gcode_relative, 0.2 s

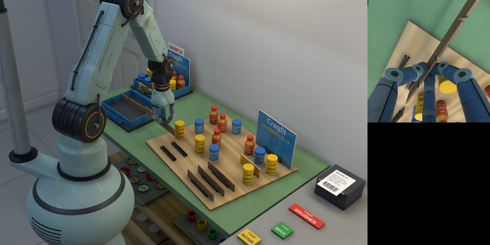R 428 -24 100, 1 -1 -100, 90 -44 1, 1, tips 0 -9 147, 7 5 146, -6 5 146. Base. Camera -823 -794 1064, 73 40 -55, 48 -88 0

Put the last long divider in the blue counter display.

G91 G1 X16.7 Y43.3 Z1.2 A0.2 B-0.3 C1.2 S0.0
M100 (index) 1.1 -1.4 -0.7
M100 (middle) -1.2 -1.2 -0.7
